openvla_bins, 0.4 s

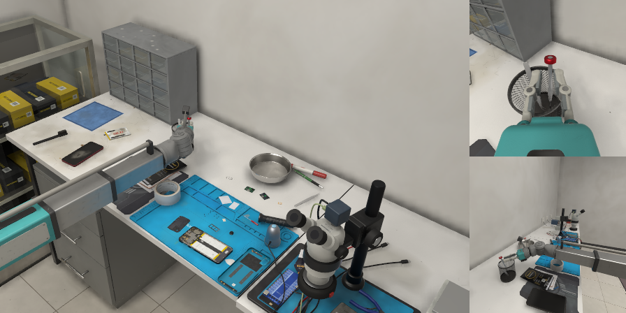R -177 -119 1736, 1 -41 91, 100 6 2, 16. Camera 1016, 3 -82 -58

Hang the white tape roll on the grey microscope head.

128 127 128 128 128 128 80
